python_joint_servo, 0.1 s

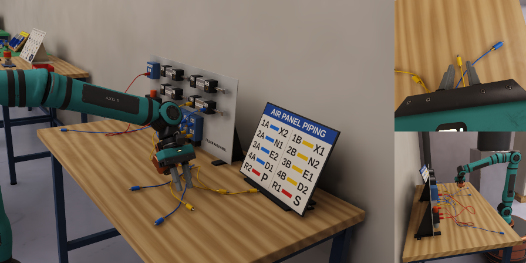R joints -7 -7 115 -35 72 -85, 595 -51 69, 12 -53 -84, -97 -23 0, 28. Base. Camera 193 -1059 617, 38 87 -32, 92 -38 5
arm.servo_j([-0.130, -0.120, 2.006, -0.603, 1.252, -1.479])
arm.gripper.move(0.028)
base.move(0.000, 0.000, 0.000)

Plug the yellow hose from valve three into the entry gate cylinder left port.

arm.servo_j([-0.105, -0.105, 2.051, -0.625, 1.170, -1.493])
